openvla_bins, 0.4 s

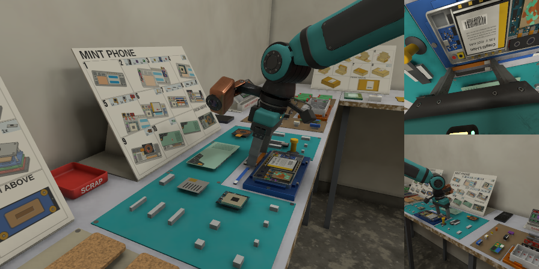R 138 48 687, -19 90 39, -47 27 -84, 85. Camera 275, 0 -95 -31

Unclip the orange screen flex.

128 125 127 128 128 128 232
